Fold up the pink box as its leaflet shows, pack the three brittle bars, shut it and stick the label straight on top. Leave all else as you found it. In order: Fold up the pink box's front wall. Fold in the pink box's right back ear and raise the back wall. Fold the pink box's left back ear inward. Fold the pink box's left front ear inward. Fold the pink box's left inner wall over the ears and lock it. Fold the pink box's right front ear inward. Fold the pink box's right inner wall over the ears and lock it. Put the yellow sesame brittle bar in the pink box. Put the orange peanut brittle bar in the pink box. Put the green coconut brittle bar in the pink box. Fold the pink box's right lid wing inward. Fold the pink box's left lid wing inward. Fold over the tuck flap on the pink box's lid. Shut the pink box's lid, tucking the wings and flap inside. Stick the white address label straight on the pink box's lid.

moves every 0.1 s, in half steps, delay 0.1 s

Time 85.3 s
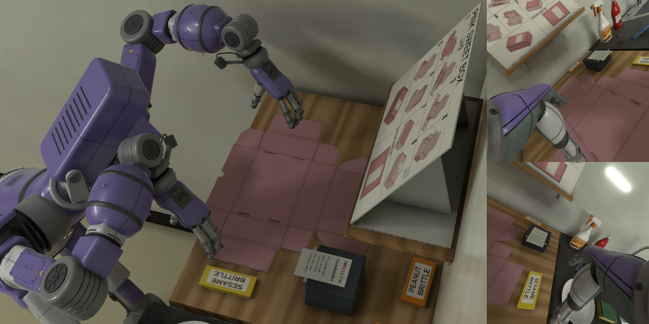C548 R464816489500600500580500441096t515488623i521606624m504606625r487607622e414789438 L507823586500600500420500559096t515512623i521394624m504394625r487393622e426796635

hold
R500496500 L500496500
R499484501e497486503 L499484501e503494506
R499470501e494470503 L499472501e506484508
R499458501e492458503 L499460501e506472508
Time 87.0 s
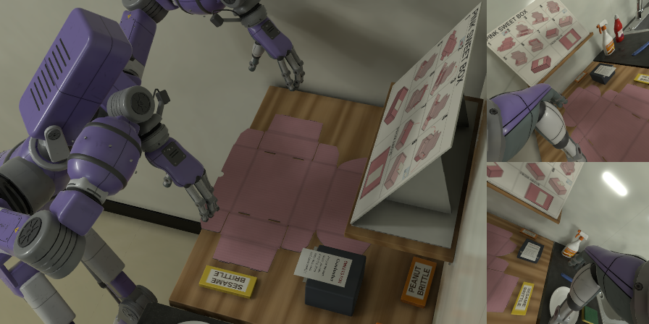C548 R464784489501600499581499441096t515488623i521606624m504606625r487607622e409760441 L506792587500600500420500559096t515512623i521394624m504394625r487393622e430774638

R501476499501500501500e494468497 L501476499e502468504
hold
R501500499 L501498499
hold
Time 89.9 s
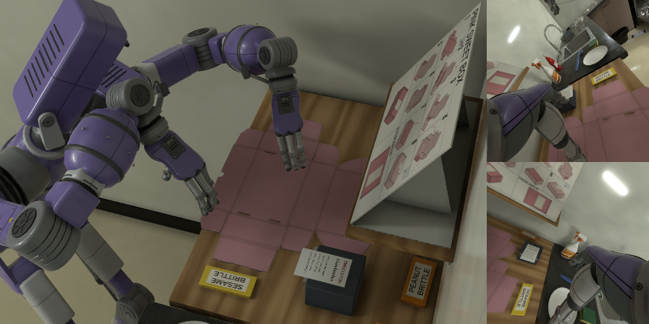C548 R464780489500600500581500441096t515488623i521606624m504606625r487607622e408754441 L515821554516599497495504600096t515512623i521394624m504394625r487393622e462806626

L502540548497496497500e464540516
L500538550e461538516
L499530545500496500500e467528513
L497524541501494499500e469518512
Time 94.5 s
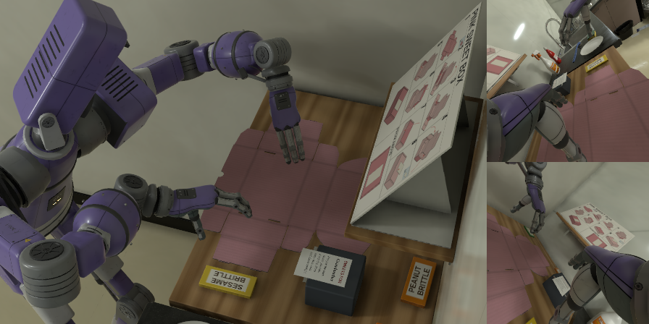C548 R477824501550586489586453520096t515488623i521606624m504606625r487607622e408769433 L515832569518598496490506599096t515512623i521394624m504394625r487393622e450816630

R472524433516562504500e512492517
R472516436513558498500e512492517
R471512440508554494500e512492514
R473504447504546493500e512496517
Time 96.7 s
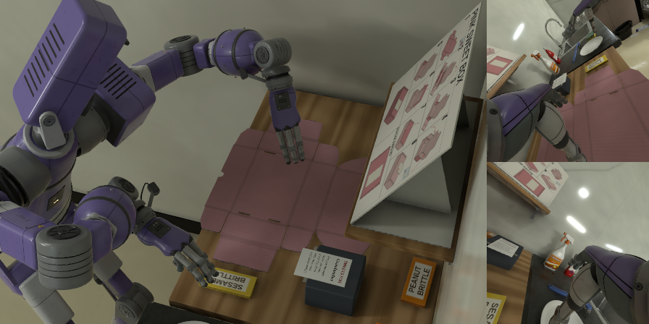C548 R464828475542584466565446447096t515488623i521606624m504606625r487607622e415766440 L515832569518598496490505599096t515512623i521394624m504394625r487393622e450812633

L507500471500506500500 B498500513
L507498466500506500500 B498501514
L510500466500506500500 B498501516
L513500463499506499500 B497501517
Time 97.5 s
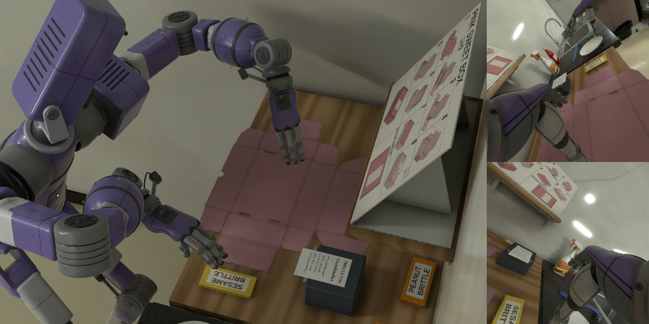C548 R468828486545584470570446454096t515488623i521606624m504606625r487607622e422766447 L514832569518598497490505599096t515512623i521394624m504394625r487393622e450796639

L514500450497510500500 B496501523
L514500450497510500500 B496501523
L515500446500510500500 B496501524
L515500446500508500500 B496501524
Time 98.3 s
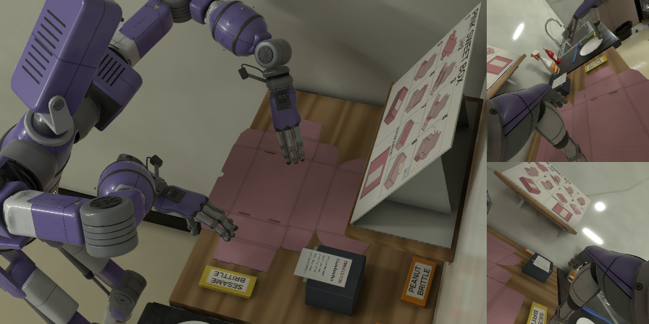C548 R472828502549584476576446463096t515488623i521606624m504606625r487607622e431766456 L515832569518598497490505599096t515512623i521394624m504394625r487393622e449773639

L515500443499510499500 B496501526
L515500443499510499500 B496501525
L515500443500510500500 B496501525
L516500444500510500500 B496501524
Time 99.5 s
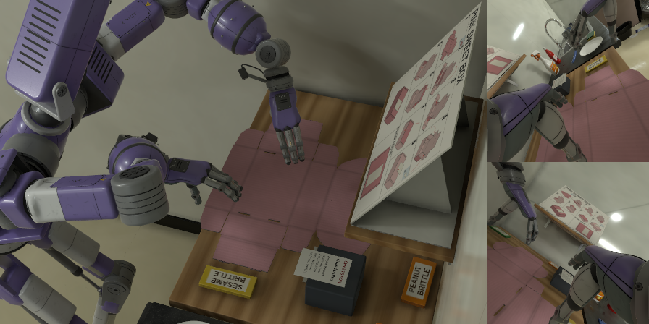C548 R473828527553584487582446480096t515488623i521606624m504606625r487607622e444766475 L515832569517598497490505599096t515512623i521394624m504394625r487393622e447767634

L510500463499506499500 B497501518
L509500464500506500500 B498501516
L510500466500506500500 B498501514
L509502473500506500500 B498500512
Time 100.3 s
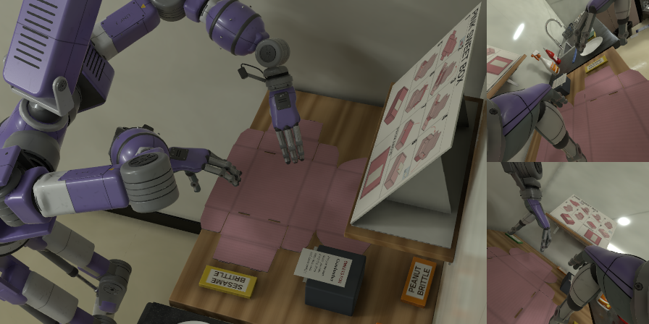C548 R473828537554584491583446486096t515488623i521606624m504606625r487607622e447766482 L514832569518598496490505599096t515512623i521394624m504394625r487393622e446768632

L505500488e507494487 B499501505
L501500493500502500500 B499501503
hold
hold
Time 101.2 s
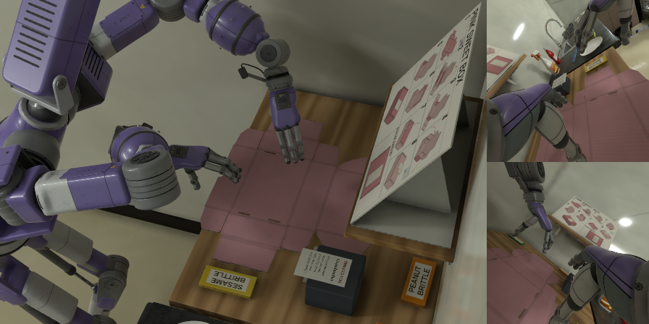C548 R472828538554584492583446487096t515488623i521606624m504606625r487607622e448766483 L514832570518598496490505599096t515512623i521394624m504394625r487393622e445767631

L499494516503498500500
L498488534504494498500
L498482555507492498500
L493474575510490498500
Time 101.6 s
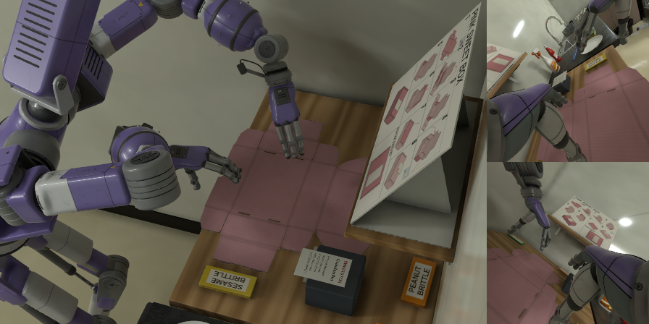C548 R472828538554584492583446487096t515488623i521606624m504606625r487607622e448766483 L514830574518598499488503599096t515512623i521394624m504394625r487393622e444766633

L487470591510486498500
L481464605511482497500
L473464614511480500500
L464468619510478501500
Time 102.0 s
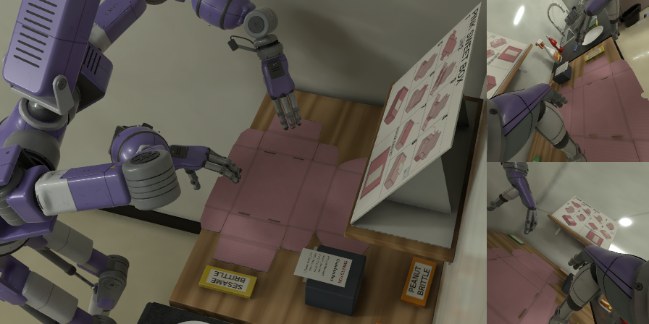C548 R472828538554584492583446487096t515488623i521606624m504606625r487607622e448766483 L511823595520598508477496597096t515512623i521394624m504394625r487393622e435762642

L452474622509474503500e420490557
L444482620506474503500
L438492606503474503500
L434504589499476504500
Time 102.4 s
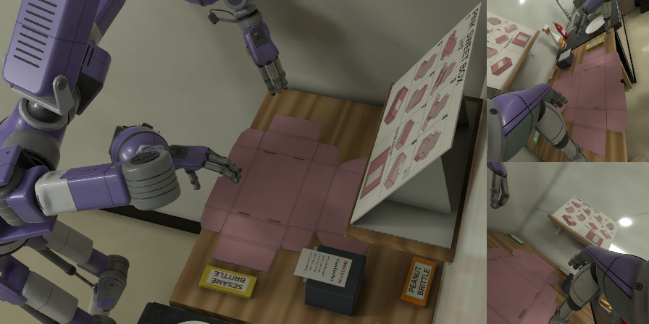C548 R472828538554584492583446487096t515488623i521606624m504606625r487607622e448766483 L499818622516597516458492590096t515512623i521394624m504394625r487393622e414763658

L432516571497478506500e423548548
L437526548495482506500e434558539
L444534522490486505500e443570532
L455538499487490505500e458582524
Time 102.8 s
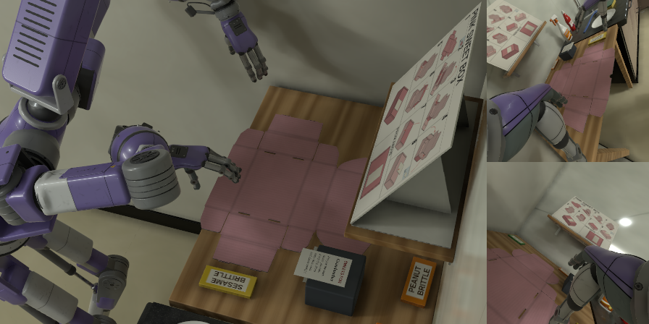C548 R472828538554584492583446487096t515488623i521606624m504606625r487607622e448766483 L487822633512598514447494585096t515512623i521394624m504394625r487393622e401771665

L464538477487494505500e474588517
L474534460489498503500e486584509
Re501506496 L482530445489502500500e501584499
L490520434491504497500e515580492
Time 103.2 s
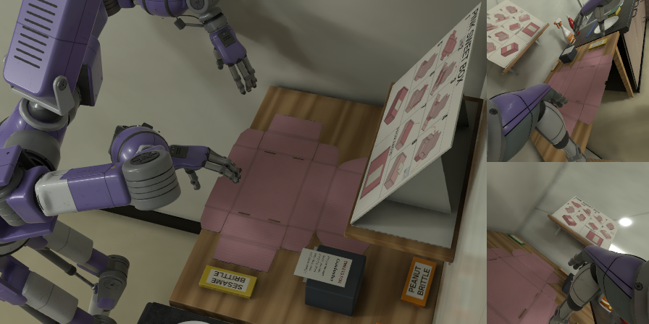C548 R472829538553584492583446487096t515488623i521606624m504606625r487607622e448766483 L480830627509599506444500583096t515512623i521394624m504394625r487393622e395790669

L498508422491508495500e526572486
L499510425493510496500e528566485
L502500431493510493500e530554482
L503494438495508493500e530542482
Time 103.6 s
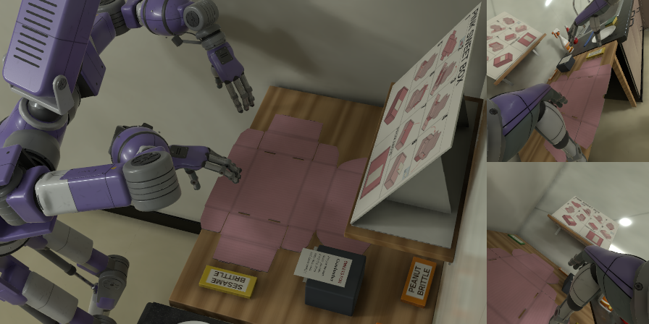C548 R472828538554584492583446487096t515488623i521606624m504606625r487607622e448767483 L479832612513599500449507586096t515512623i521394624m504394625r487393622e400805667

L504492446497506494500
L503492456497506494500
L502494469
L499496483499502499500
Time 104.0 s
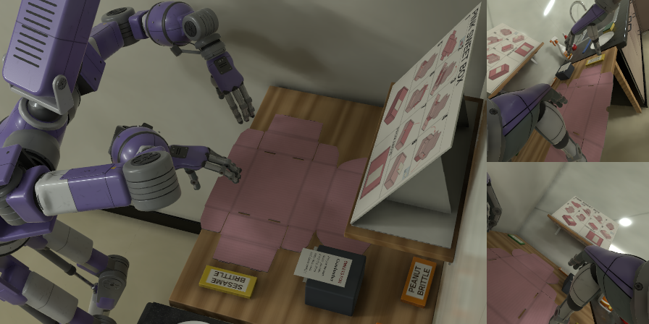C548 R472828538554584492583446487096t515488623i521606624m504606625r487607622e448767483 L480831600517598497453511588096t515512623i521394624m504394625r487393622e407813663

L500498494499502499500
hold
L500500500
hold
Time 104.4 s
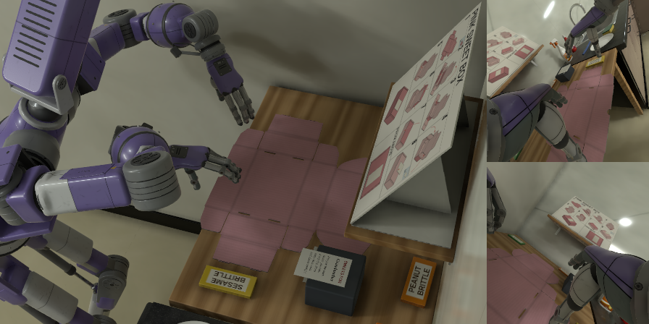C548 R472828538554584492583446487096t515488623i521606624m504606625r487607622e448767483 L480830599518598496454512588096t515512623i521394624m504394625r487393622e407813662

B500500501
B498501511
B496502528
B494503546
B492503556
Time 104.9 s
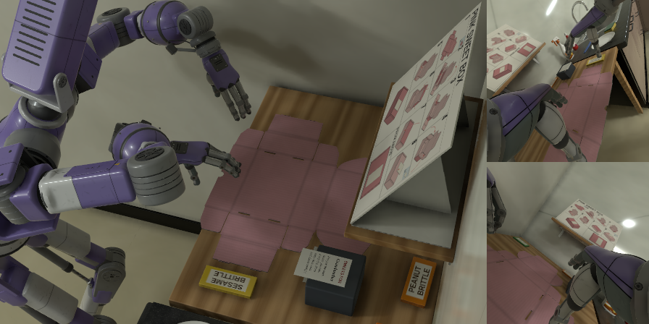C548 R472828545554584495584446492096t515488623i521606624m504606625r487607622e449767486 L476830606518598497450512586096t515512623i521394624m504394625r487393622e402813664

B491503556
B493503548
B496502532
hold
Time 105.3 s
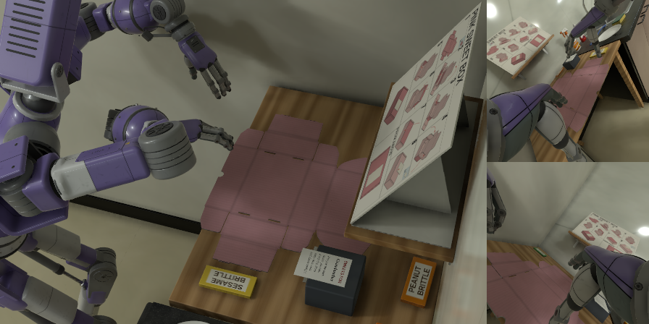C548 R467828563554584503584446504096t515488623i521606624m504606625r487607622e454767502 L462830624518598499437512577096t515512623i521394624m504394625r487393622e380813671

hold
hold
hold
hold
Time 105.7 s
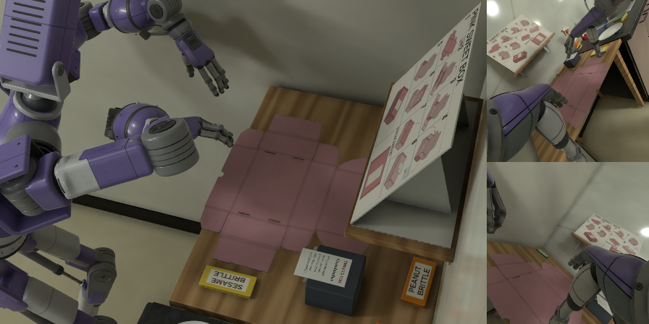C548 R467828564554584504584446505096t515488623i521606624m504606625r487607622e455767505 L462830625518598500437512576096t515512623i521394624m504394625r487393622e377813672

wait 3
Lr500504501
Li501500500m501500500r500524499
Li502500500m502500500r501558481
Li502500500r502559455
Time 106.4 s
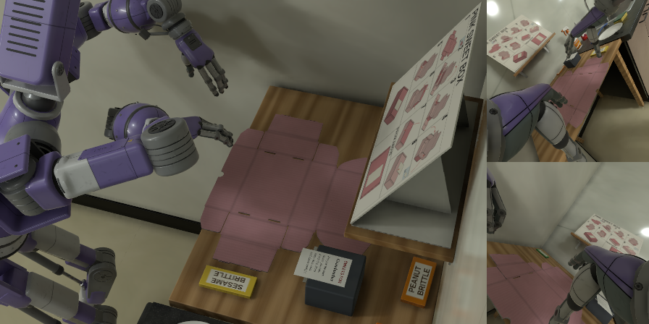C548 R467828564554584504584446505096t515488623i521606624m504606625r487607622e455767505 L462830625518598500437512576096t515512623i521394624m504394625r487401623e377813672

Lr503537450
Lr502511467
hold
Lr500500494
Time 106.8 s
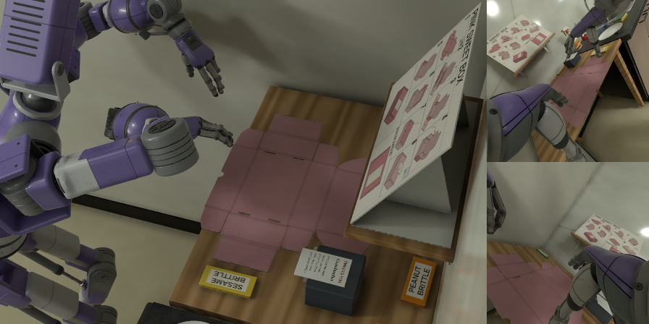C548 R467828564554584504584446505096t515488623i521606624m504606625r487607622e455767505 L462830625518598500437512576096t515512623i523394624m506394625r490460571e377813672

hold
Ri499500500m500490500r500496501
Ri497500500m500465493r500476499
Ri495500500m501445471r501442481
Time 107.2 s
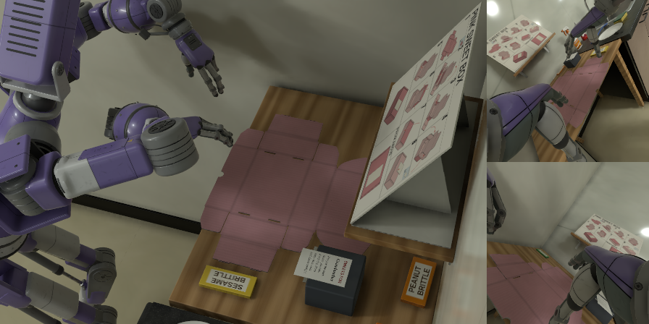C548 R467828564554584504584446505096t515488623i521606624m504604625r488606622e455767505 L462830625518598500437512576096t515512623i523394624m506394625r490460566e377813672

Ri495500500m502451457r502441455
Rm502474462r503463450
Rr502489467
Rm500498493
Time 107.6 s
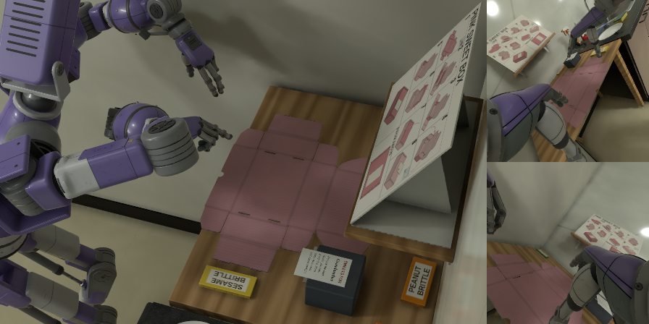C548 R467828564554584504584446505072t515488623i515605624m506544581r490540575e455767505 L462830625518598500437512576096t515512623i523394624m506394625r490460566e377813672

Rm500500495r500500494
Rm500500496
hold
hold
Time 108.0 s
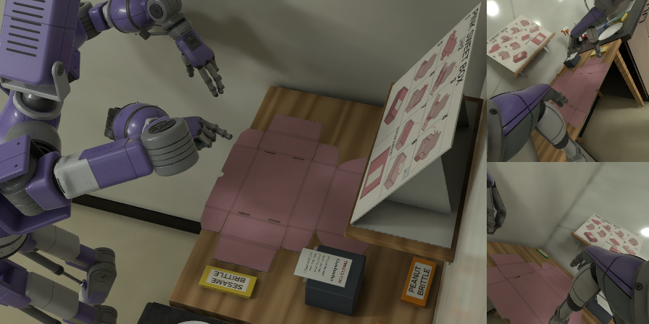C548 R467828564554584504584446505072t515488623i515605624m506544575r490540567e455767505 L462830625518598500437512576096t515512623i523394624m506394625r490460566e377813672

hold
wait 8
R500534492500502500500t500504501i500491502 L527510471500508500500t500496501i501504501m500504500
R501570482500504500500t500509502i500485502 L556518440503518500500t500495502i500506502m500503501
R503588479500504500500t500511501i500484497e512560519 L575522422503524500500t500481504i500512503m500509501r500499498
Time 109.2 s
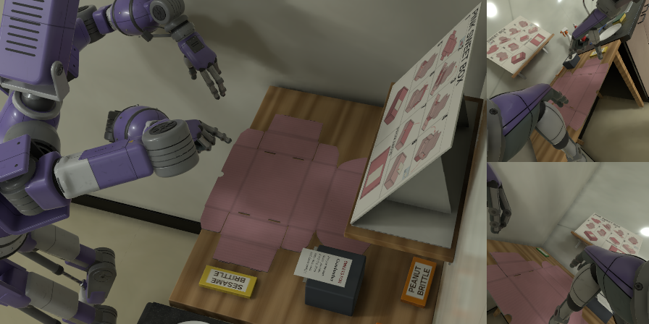C548 R467835562554584503584446504063t515492624i515597625m506543575r490540566e456772506 L467832619518598499441512580096t515509624i524398625m506397625r490460566e386818668

R502586483500504500500t500512499i500488492e508554524 L573520424504524498500t500497501i500501500m501500500r500499500
R498586493t500510496i500490485e508570518 L566520425504522498500t500488502i500504501m500505500r500500499
R497582497t500510490i501491486e507584504 L568520424503522500500t500508498i500495498m500498499r500500501
R500552497t500512484i500497493e504556496 L569522425501522499500t500507498i500497499
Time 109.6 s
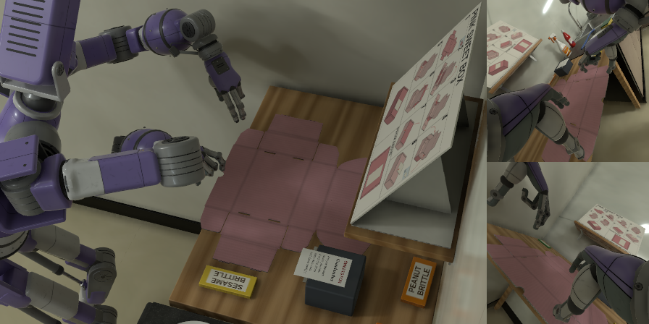C548 R467853560554584502584446503039t516507621i515580611m506543575r490540566e458787509 L482837603517598498456509589082t515499626i523403627m506401626r490460565e407824656

Rt500507489i501498497 L569522425503522497500r500500501
Rt500505492i500499499 L569522425503524497500
Rt499501500i500498499m500500499 L569522425504522498500
Rt500507499i501493497m500500497r500501498 L571522424503522500500
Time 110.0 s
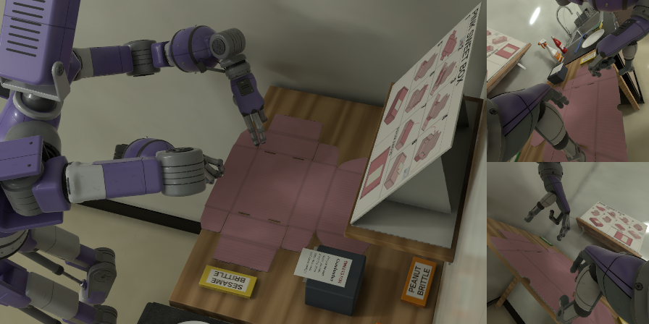C548 R467856560554584502584446503030t516515608i516578608m506543575r490540566e458789509 L495841590518598497470508595094t515507624i524399625m506399625r490460566e419824645

Rt500502499i500499499m500500499r500501500 L569522425501522499500
Rt501500498i500502500m500500501 L568530427503522497500
Rr500500501 L564540434503520497500
L542560457501512499500
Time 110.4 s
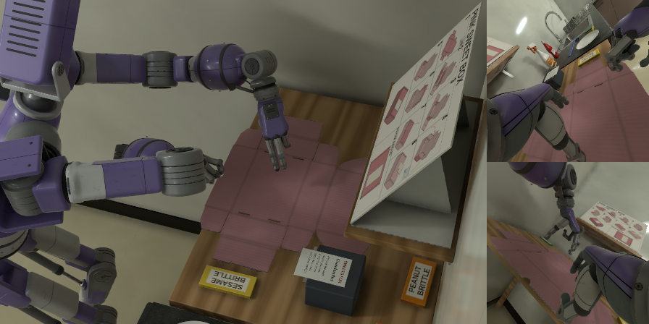C548 R467855560554584502584446503028t516517607i516577607m506543574r490541566e458789509 L511848572517598497488505599094t515508624i524399625m506398625r490460566e436818622

L522574479500506497500
L507558495
L503530500
R500500500 L500508500
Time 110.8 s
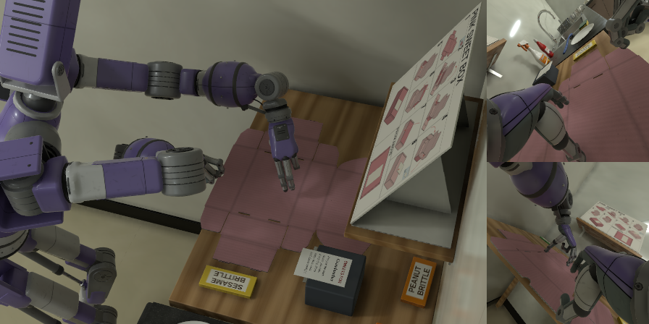C548 R467855560554584502584446503029t516517607i516578607m506543574r490541566e458789509 L514858570518598496491506599094t515508624i524399625m506398625r490460566e437820617

L500504500
hold
hold
R501516499e500522494 L500512500
R501530499e500542489 L500524500
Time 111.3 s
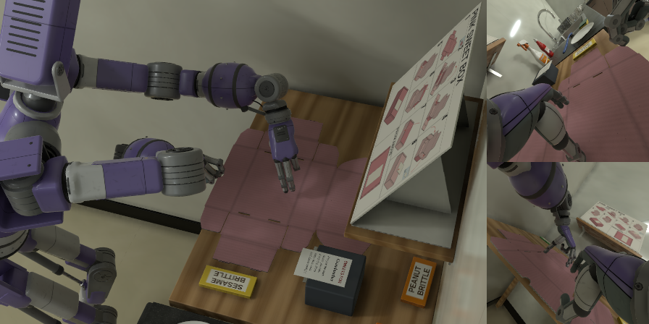C548 R467856560554584502584446503029t516516607i516578607m506543574r490541566e458789509 L514859569518598496490506599094t515508624i524399625m506398625r490460566e437821617

R501524499e498534493 L501528499
Re498514496 L501520499
L500514500
L500514500
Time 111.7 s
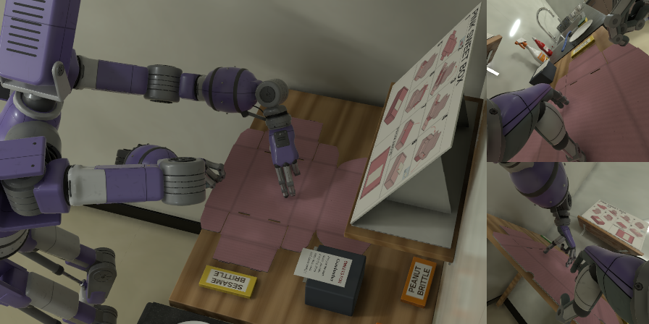C548 R467860560554584502584446503029t516516607i516578607m506543574r490541566e458795507 L514864569518598496490506599094t515508624i524399625m506398625r490460566e436823615

L500514500
L500516500
hold
Lt501497501
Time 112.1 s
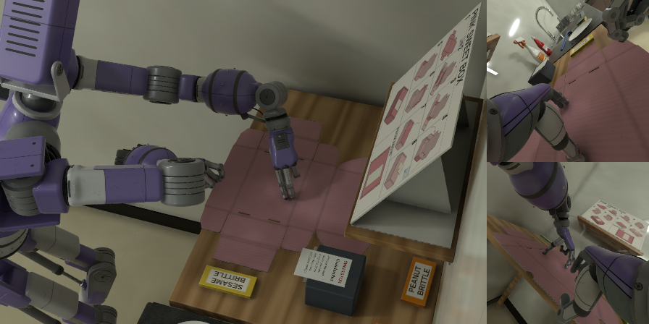C548 R467859560554584502584446503029t516516607i516578607m506543574r490541566e458795507 L514865569519598497490505599096t514510623i524399625m506398625r490460566e436823615

hold
Lt501496501
Lt501496501
hold
Lt501496501
R504502501 Lt501495501
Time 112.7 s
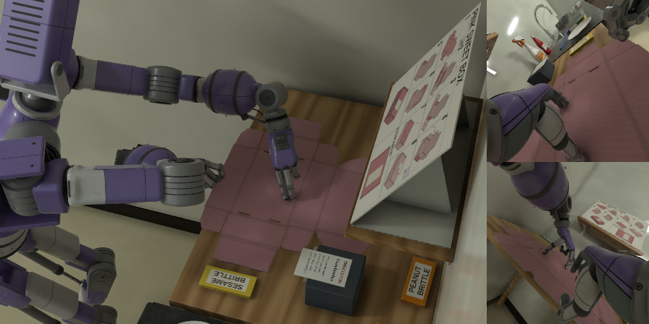C548 R467859560554584502584446503029t516516607i516578607m506543574r490541566e458795507 L514865569518598498490504599095t515509624i524399625m506398625r490460566e436823615

Lt501495502
hold
Lt501494502
hold
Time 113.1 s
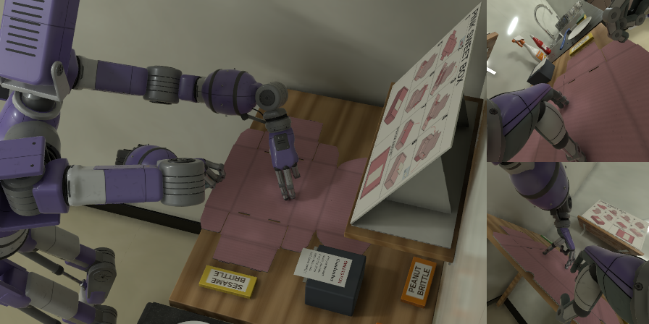C548 R468860560554584502584446503029t516516607i516578607m506543574r490541566e458795507 L514865569518598498490504599095t515509624i524399625m506398625r490460566e436823615

R503512500 L500514503
R504534498e495540493 L500518503499500501500
R507550498e492562485 L500520503500500503500t502495501
R510558498e491564481
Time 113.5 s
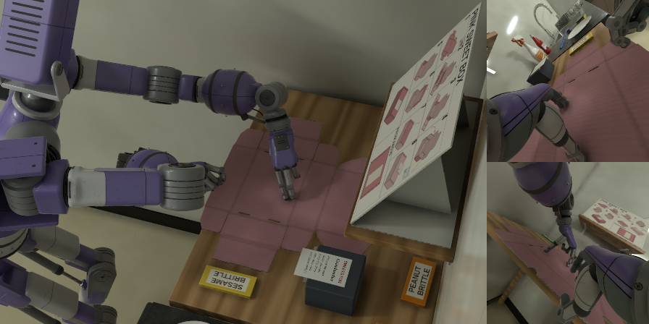C548 R468864560554584502584446503029t516516607i516578607m506543574r490541566e458798506 L514865569518598499490503599094t514508624i524399625m506398625r490460566e436823615

R521544495e492546473 L500518503t502494501
R538524489e494524459
R540496486e498502458
R525468491501502499500e502482474
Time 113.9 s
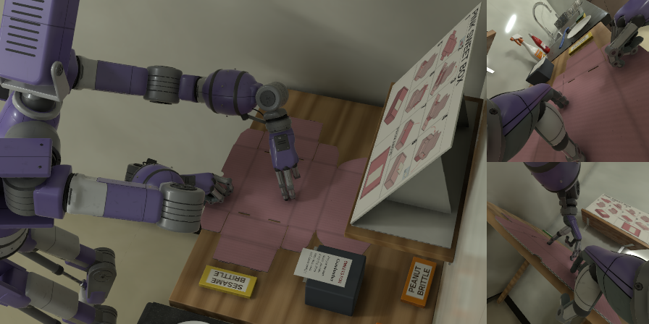C548 R474871558554584501584446503029t516516607i516578607m506543574r490541566e456808498 L514865569518598500490502599095t515509624i524398625m506398625r490460566e437822614

R511452497501506499500e505474488 Lt502493502
R513448495500512500500e504474496
R521448492503514500500t499502499e504476490
R529448489508512497500e502474480 Lt503493502
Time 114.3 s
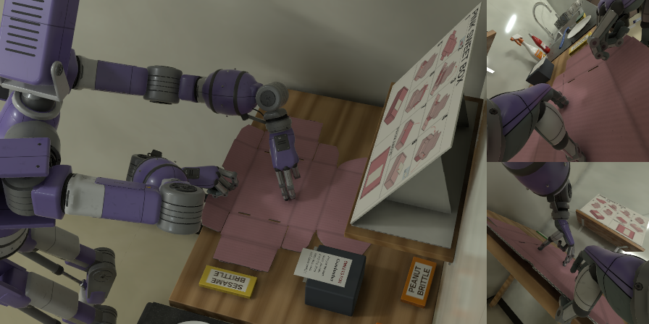C548 R476861556555584499584445496031t516515608i516578607m506543574r490541566e457803496 L514865569518598500490502599095t515508624i523398625m506398625r490460566e437822614

R539454484518510498500t499503498e500474462 Li501501501
R550464481524506503500e495474441 Lt503493502
R554480480529504510500t500503497e490480428 Li502502501
R556490478530502514500e485484428
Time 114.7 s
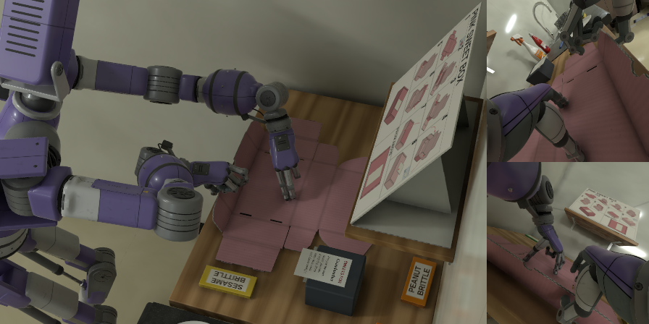C548 R485854553553584509584449484029t515516607i516578607m506543574r490541566e456798485 L514865569518598500490502599092t512506625i523398626m506398625r490460566e437822614

R551504477532504519500e482492431 Lt503496501i501500500m500503500
R550514473530506520500t500501499e479498434 Lt503492502i500503501m500505501r500500497
R546522474525506520500e481504447 Lt504487503i500506502m500508501
R540526480516504518500e488504469 Lr500500497
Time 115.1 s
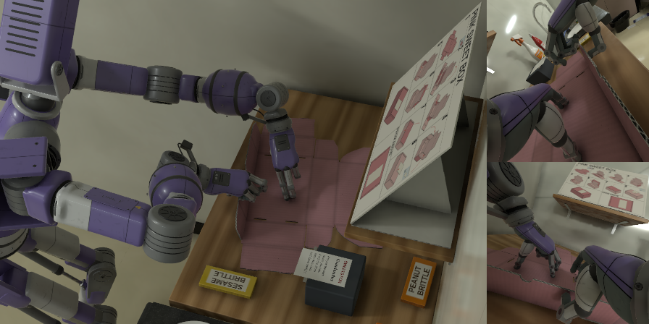C548 R494856548542587525589465472028t515518606i516578607m506543574r490541566e453798473 L514865569518598499490503599087t509503625i523399626m506403626r490459564e437822614

R531522488508504512500t501500499 Lt506491502i500504501m500503500r500500497
R518512492503502506500 Lt507494502i500502501m501500500
R510512495r500499500 Lt507497501i501501500m500498500r500500497
Rr500498500 Lt507500501i501500500m500496500r500499497
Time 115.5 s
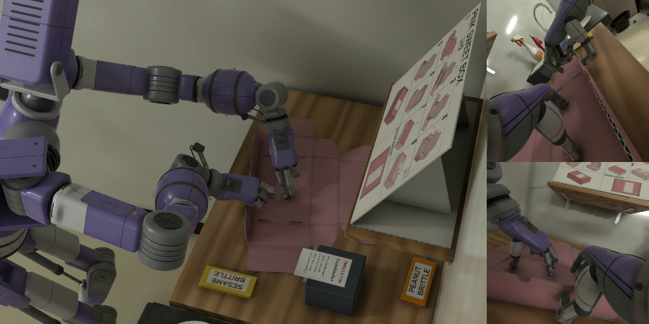C548 R497857547537589528591471471029t516516607i516578607m506543574r490541566e452797471 L514865569519598499490503599083t507501625i523401626m506405626r490459561e437822614

R508512497 Lt507501501i501498500
Lt507501500m500497499r500499500
Lt507498501i501499500m500500499
Rt499502499 Lt507496501i501501500m500502500r500499500
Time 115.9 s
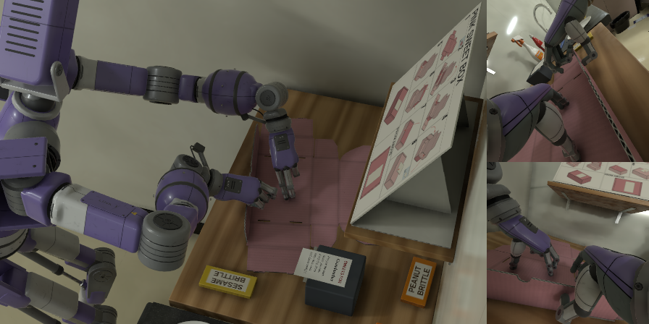C548 R497857547537589528591471471029t517516607i516578607m506543574r490541566e452797470 L514865569518598499490503599087t507503625i523401626m506402625r490458559e437822614

Lt507497501i501500500m500501500r500500499
Rr500498500 Lt507499501m500499501
Lt507500501i501498499m500498500r500501501
Lt507501501m500498500
Lr500501503
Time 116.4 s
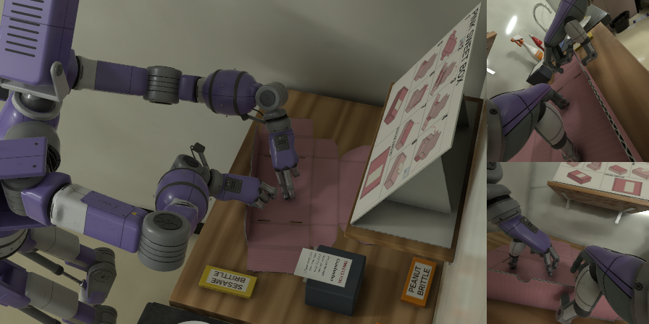C548 R497857547537589528591471471030t516516607i516578607m506543574r490540566e452797470 L514865569518598499490503599087t507503625i523402627m506401626r490459559e437822614

Lt507499501
Lt507496502i501499500m500502500r500500501
Rr500498501 Lt507492502i501501500m500504500r500499498
Rt499503498
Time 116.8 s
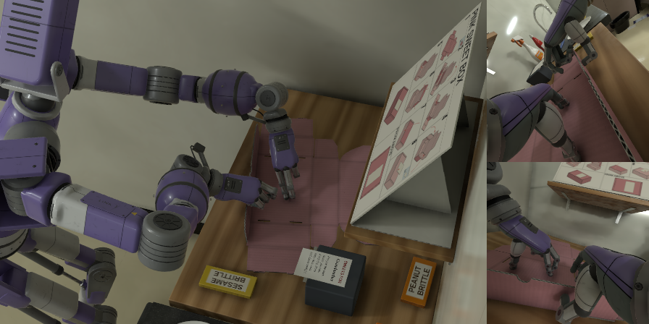C548 R497857547537589528591471471030t516516607i516578607m506543574r490540566e452797470 L514865569518598499490503599086t507503625i523402627m506402626r490459561e437822614

Lt507494502m500501500r500499497
Lt507497501i500501500m500499500r500499497
Lt507499501i500501500m500498500r500499499
Rt498504498 Lt507500501i501500500m500497500r500500501
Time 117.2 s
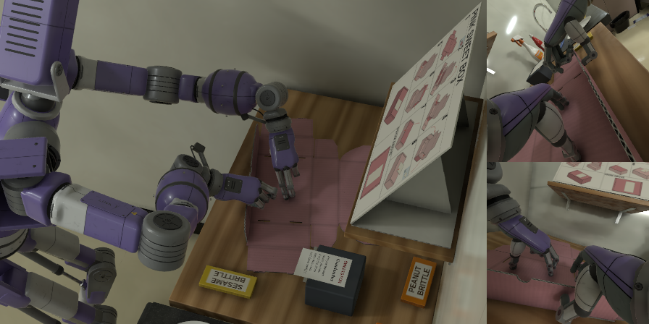C548 R497857547537589528591471471030t516516607i516578607m506543574r490540566e452797470 L514865569518598499490503599085t508502625i523401626m506404626r490458558e437822614

Lt507501501r500501503
Lt507502500i501499500m500498500r500501503
Lr500501503
Rr500499500 Lt507502500
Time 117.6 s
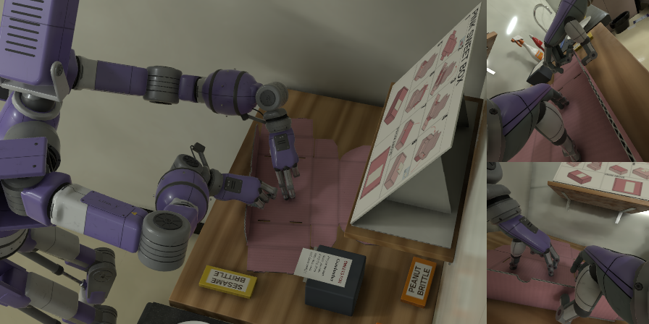C548 R497857547537589528591471471030t516516607i516578607m506543574r490540566e452797470 L514865569518598498490504599087t508503625i523400626m506401626r490458560e437822614

R506510497498498496500 Lt507500501i501500500m500501500
R506504497495490493500 L500522503t507498501i500501500r500500499
R504498498494484492500t498504498 L500524503t507498501
R504492501495482490500 L499526504t507499501i501500500
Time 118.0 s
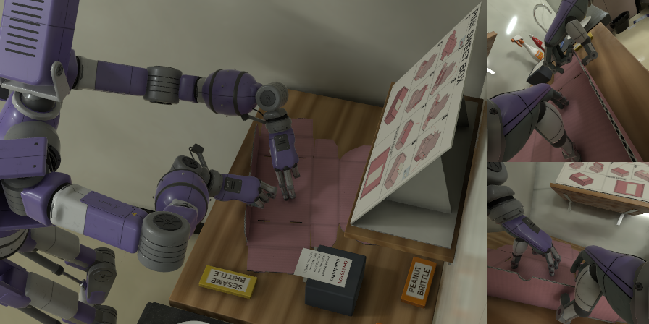C548 R497857547537589528592469476028t516517607i516578607m506543574r490540566e451797470 L514865569518598499490503599088t508504625i523400626m506401626r490459562e437822614

R503490503494480489500 L497528506500500503500t507499501i501500500m500499500
R503488503493478490500r500501500e494482486 L497532506t507500501r500500501
R501486501493478490500t500501499 L497534503i501500500r500500502
R501486501494478492500t500500499 L499536504t507502500m500499500
